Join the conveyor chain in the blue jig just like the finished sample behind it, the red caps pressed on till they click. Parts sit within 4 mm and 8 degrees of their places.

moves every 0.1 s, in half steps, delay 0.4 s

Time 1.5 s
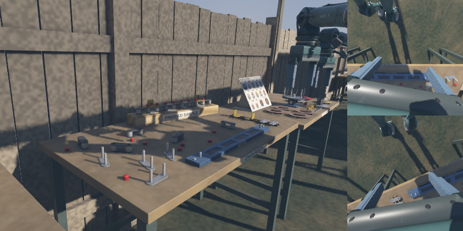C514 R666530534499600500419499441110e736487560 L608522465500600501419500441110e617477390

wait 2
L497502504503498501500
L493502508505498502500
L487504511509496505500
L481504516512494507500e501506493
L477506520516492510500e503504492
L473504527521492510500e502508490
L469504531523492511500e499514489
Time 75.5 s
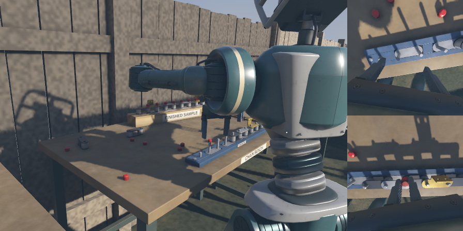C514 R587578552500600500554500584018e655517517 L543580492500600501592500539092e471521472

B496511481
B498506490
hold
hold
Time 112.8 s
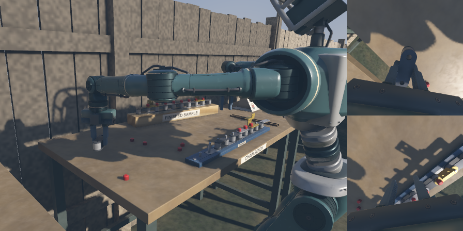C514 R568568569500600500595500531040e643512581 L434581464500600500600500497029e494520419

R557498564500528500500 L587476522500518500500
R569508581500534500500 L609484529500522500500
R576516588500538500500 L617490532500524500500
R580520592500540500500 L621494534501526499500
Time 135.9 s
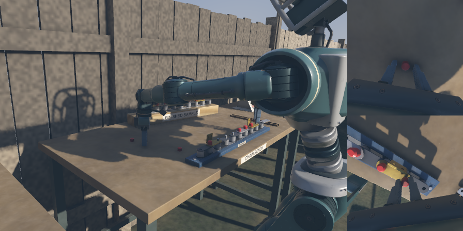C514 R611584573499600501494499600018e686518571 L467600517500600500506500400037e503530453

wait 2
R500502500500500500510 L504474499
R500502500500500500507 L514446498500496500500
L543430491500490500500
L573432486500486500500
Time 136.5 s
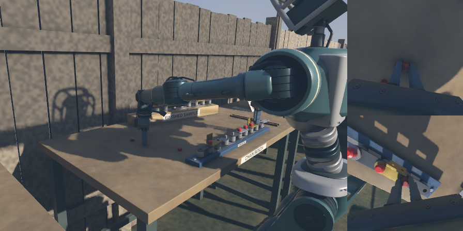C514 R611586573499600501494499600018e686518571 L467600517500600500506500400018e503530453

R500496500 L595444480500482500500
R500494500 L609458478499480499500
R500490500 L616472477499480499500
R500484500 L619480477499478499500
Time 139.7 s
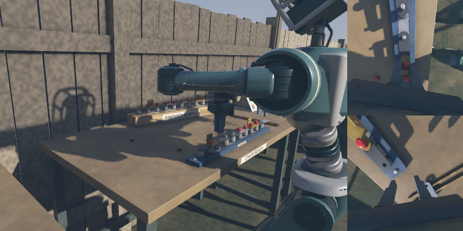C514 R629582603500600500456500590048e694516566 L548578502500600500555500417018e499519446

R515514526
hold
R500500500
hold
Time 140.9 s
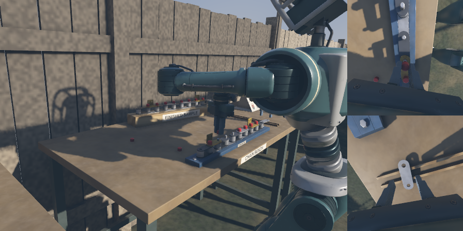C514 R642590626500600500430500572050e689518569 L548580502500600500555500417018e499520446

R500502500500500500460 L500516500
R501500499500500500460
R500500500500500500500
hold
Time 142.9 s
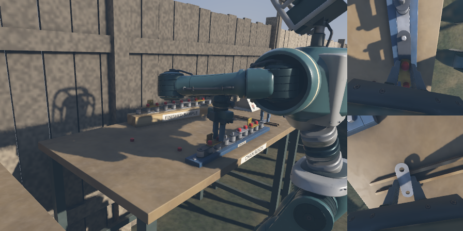C514 R642597626500600500430500572029e687520570 L548586502499600500555500417025e499523447

hold
hold
hold
hold
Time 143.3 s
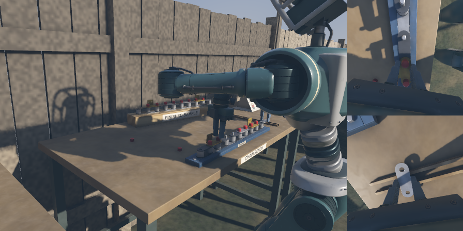C514 R642597626500600500430500572029e687520570 L548583502499600500555500417025e499522447

hold
hold
hold
L500504500
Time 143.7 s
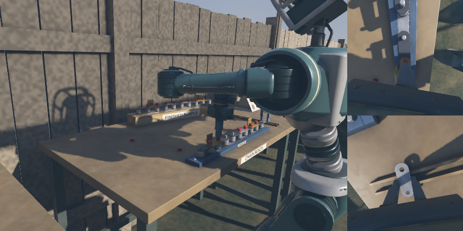C514 R642597626500600500430500572029e687520570 L548583502500600500555500417000e499522446

L500508500
R499486499 L500512500
R497460497 L500518500
R485436486 L500526500
R468420467 L500532500
R451426445 L500534500
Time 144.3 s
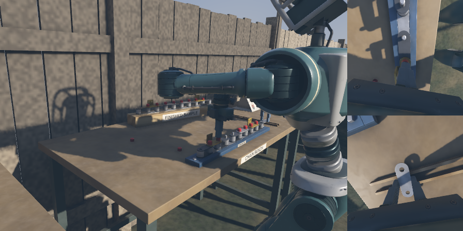C514 R642596626500600500430500572029e687520570 L548584502500600500555500417000e499522446

R435446427497498500500
R426468416 L500524500
R420482410497498500500 L500506500
R420492408 L499484501
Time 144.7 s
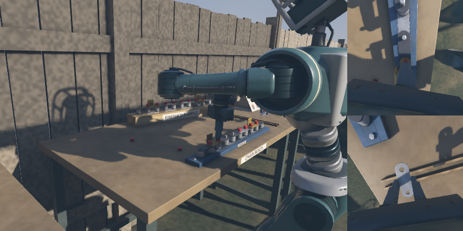C514 R637582621500600501430499572029e690517569 L548584502499600501555501417000e499522446

R423496408499498501500 L496460501500498500500
R423498405500496500500 L476454506501486501540
R423498408e450502528 L438472515505466506500
R423500411499498501500e439504528 L411494523508452506500
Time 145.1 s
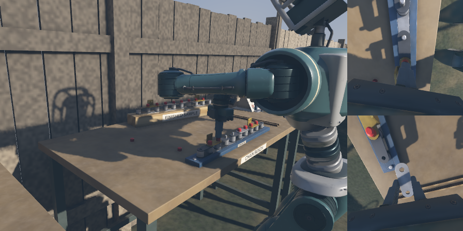C514 R622576602500600500429500571029e690517569 L548584502500600500555500417000e499522446

R423498411499498501500e429506528 L399506528510446505500
R425500406 L398510527511444506500
R422498406500498500500 L395512526511442506500
R423500408 L396512528512442505500
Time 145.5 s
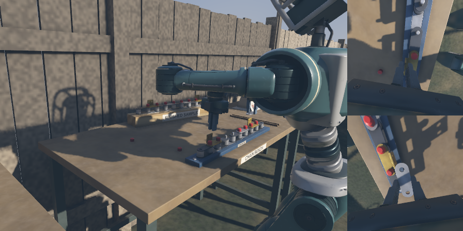C514 R603575579500600501428500569029e678519575 L536576505497600503573505431018e497518441

R425500409500498500500 L396514528514444504500e497502484
R425500409 L398514527515444502500
R425502409499498501500 L398512527515444502500
R423506408499498501500e385510485 L396512528517444501500
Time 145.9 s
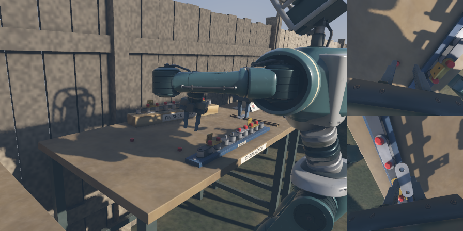C514 R588575561500600500427500568029e663520580 L516578510491599508593511464040e496519436

R427512412500498500500e387506475 L398510527518446500500
R439520426 L398512527518446500500
R455528446500498503500 L398512529518444500500
R473526470 L401514530520446498500
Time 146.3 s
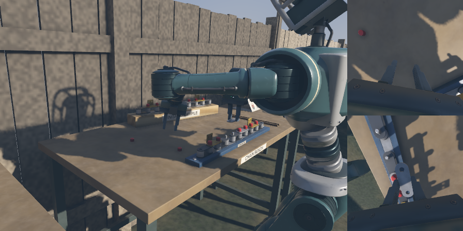C514 R571575540500600500426500567029e638523581 L493581516485598514599514508040e495521434

R491514490 L404518527521448497500
R499504499500500500500 L416526523519456497500
L444536518511470498500
L470530511507484499500
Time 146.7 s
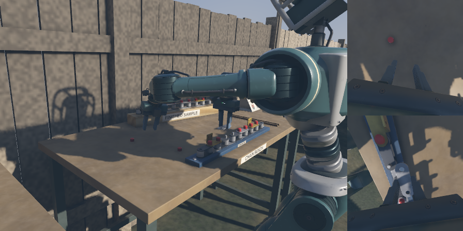C514 R559581525500600500425500566029e616527574 L467584522478595520584508554040e497525438

L490516506504494502500
hold
hold
hold
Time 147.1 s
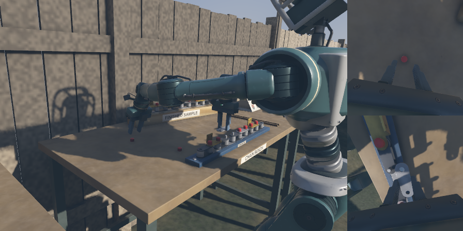C514 R559581525500600500425500566029e616527574 L454590525474594523569501573040e499528444

hold
R512500489 L496510501
R525500477 L493522504
R528504475500498500500 L494530508
R524506479 L492534509
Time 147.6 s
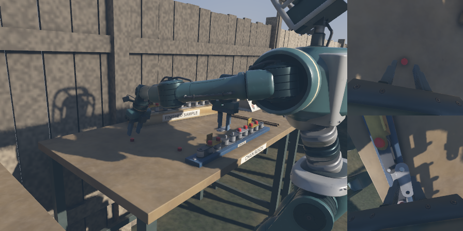C514 R559581525500600500425500566029e616527574 L453591525473593524568500574040e500529445

R513510488 L493526507
R506512495 L496518504500500500460
R501514499
R500516500
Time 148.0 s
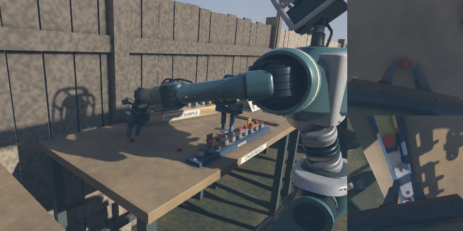C514 R563582521500600500425500566029e617528574 L452595526473593524568500574040e501531448

R500520500
R500520500
R500512500
hold
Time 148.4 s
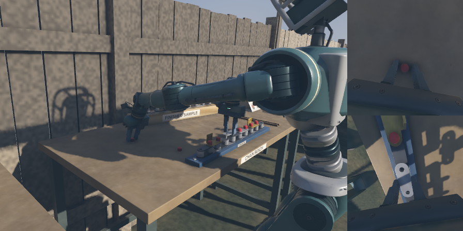C514 R565585520500600500425500566029e617530574 L451599527473593524568500574025e503533451

hold
R500502500500500500515
hold
hold
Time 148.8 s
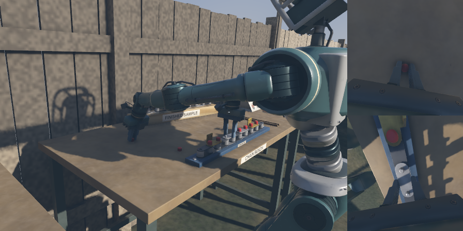C514 R565588520500600500425500566029e617531574 L451599527473593524568500574018e503533451

hold
hold
hold
L503488500
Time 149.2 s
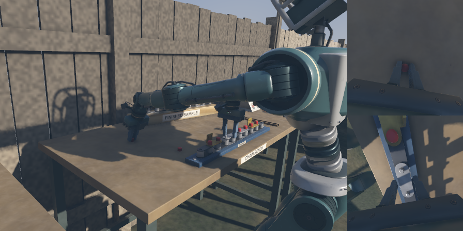C514 R565588520500600500425500566044e617531574 L451599527473593524568500574018e503533451

L509464498
R500498500 L530446498
R500496500 L563438495500502500500
R504486504 L590446495
R510470515 L604462496499504499500
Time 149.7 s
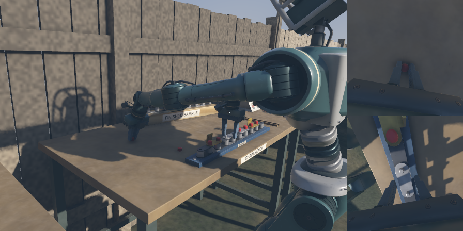C514 R565588520500600500425500566044e617531574 L451597527473593524568500574018e503533451

R523462535500500500540 L615476497
R543464561500500500540 L615484497499504499500
R558468580500500500540 L618490497
R563472589500500500540 L619492496501504499500
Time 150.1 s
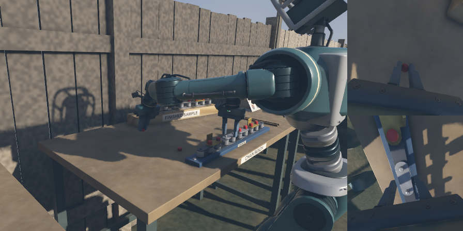C514 R565586520500600500425500566044e618530574 L466585527473593525568500573018e498527442

R563476589499500499540 L618494497e502494511
R563478589499500499536 L615494497499502499500
R564478590 L616494495499504499500
R564478590 L615492497
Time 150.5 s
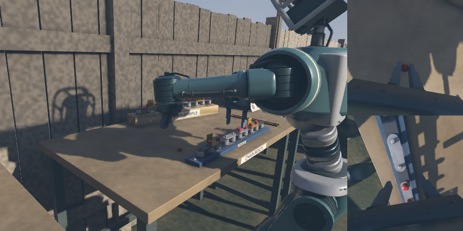C514 R575578535499600500425499566070e633525579 L492582526474593525570501571018e497525438

R563478589 L615494497499504499500
R561480587 L616494495499504499500
R555482577 L615494497500504500500
R543484561 L616492495500504500500
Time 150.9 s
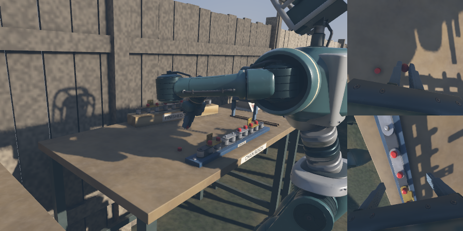C514 R589573555499600500424500566106e658521581 L517580525475593526572500569018e498525443

R526492538 L615494497
R509498516 L611494498499502499500
R503500503 L596494497499504499500e548500559
L577494496
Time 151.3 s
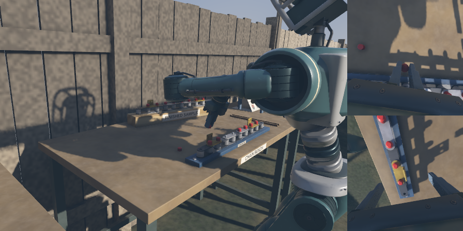C514 R603568574500600500424500565110e678518575 L546579525476593527574500567018e506527458

L548498497
L520500498
L503500500
hold
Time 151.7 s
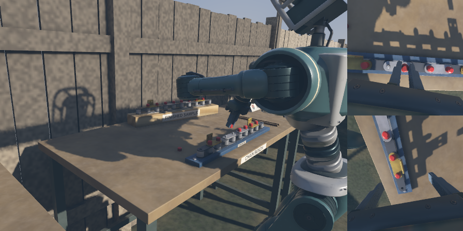C514 R605568576500600500424500566110e680517574 L568577524476593527576501565018e516527472

hold
L492508509
L488516516
L488520513
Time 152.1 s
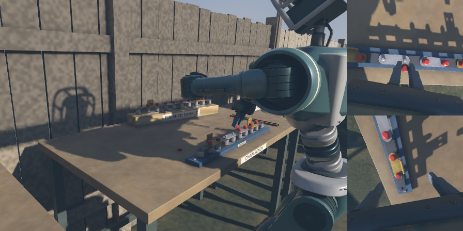C514 R604568576500600500424500566110e680517574 L570578524477593527576500565018e518528473

L492522509501500501500
L497522505
L500520500
L501518499
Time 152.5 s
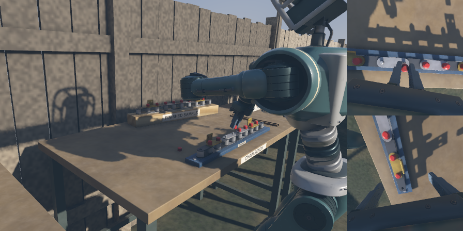C514 R604568576500600500424500566110e680517574 L568580526477594527576500565018e518528473

L500516500
hold
hold
L500500500
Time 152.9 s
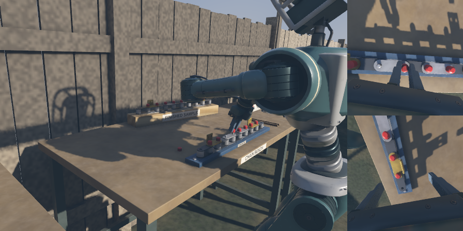C514 R604568576500600500424500566110e680517574 L568585527476593527576501565018e518530473

hold
L500500500500500500510
L500500500500500500507
hold
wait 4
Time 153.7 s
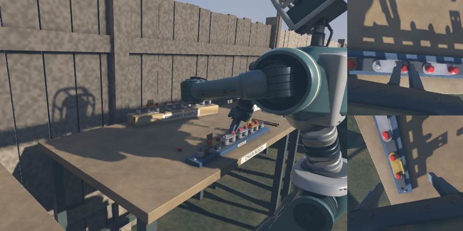C514 R604568576500600500424500566110e680517574 L568586527476593527576501565018e518531472

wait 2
L500498500
L500494500
L500490500
L500486500497500497500
L501486499485500486500
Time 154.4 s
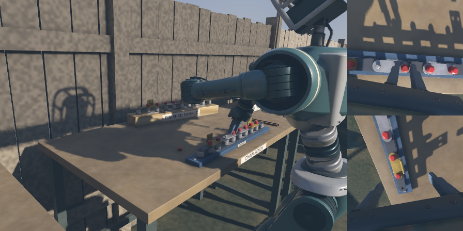C514 R604568576500600500424500566110e680517574 L568586527476593527576501565025e518531472

L502490496470500476500
L502498496465502470500
L503500497466502471475
L503500497478500482500
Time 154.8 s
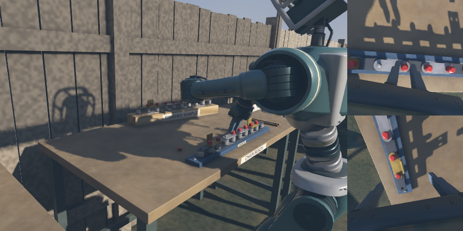C514 R605568576500600500424500566110e680517574 L568584527478594525576500565025e518531472

L501500499
hold
hold
hold
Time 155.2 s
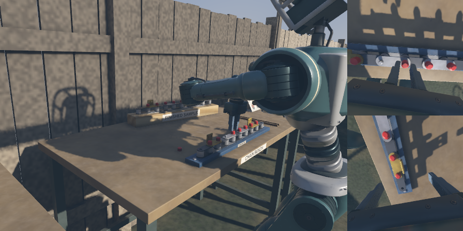C514 R604568576500600500424500566110e680517574 L568583526499600501576500565020e517532472

hold
hold
L500502500
L500506500
